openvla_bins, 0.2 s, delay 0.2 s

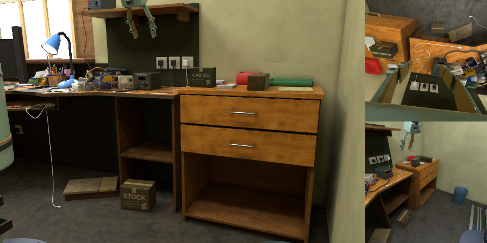R -211 -485 1626, 19 76 62, -93 -7 37, 100. Base. Camera 987, -1 -98 -22

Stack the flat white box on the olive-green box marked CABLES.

128 128 128 128 128 128 144 128 99 128
